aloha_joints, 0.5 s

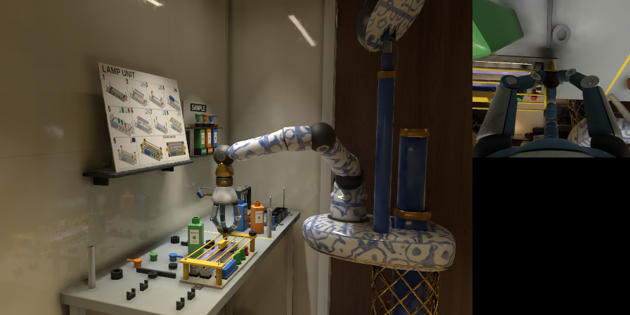R joints -82 60 -71 87 58 75 121, 446 346 78, -1 0 -100, -45 -89 0, 20, tips 0 -18 146, 15 9 146, -16 9 146. Torso joints 527. Base. Camera -34 1514 430, 35 -93 -8, -94 -35 0
[-1.434, 1.046, -1.235, 1.524, 1.011, 1.317, 2.118, 0.14, 0.000, -0.018, 0.146, 0.015, 0.009, 0.146, -0.016, 0.009, 0.146, 0.527, 0.000, 0.000, 0.000]

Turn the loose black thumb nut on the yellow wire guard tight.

[-1.463, 1.126, -1.334, 1.539, 1.115, 1.378, 2.886, 0.03, 0.000, -0.004, 0.139, -0.003, 0.001, 0.137, -0.001, 0.000, 0.137, 0.527, 0.000, 0.000, 0.000]
